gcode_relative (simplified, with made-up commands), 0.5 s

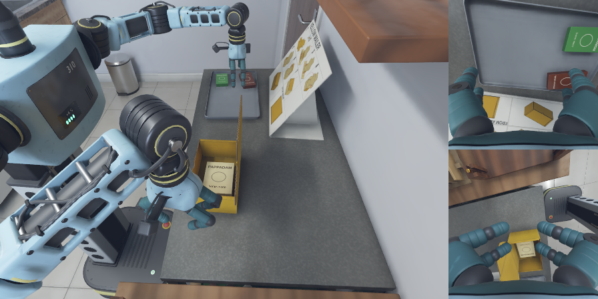R 448 -256 1073, 0 0 -100, -99 16 0, 36, tips 19 -26 110, 19 26 111, -19 26 111, -19 -26 110. L 498 427 979, -1 -1 -100, -15 99 -1, 112, tips 18 77 125, 19 -76 125, -19 -77 125, -19 76 125. Base. Camera 564 -476 1494, -10 69 -72, 99 11 -4

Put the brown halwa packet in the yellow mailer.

T1 G91 G1 X0.3 Y0.7 Z0.0 A0.0 B0.0 C0.0 S36.2
T2 G91 G1 X25.0 Y113.8 Z-25.6 A-0.3 B0.0 C4.6 S111.7
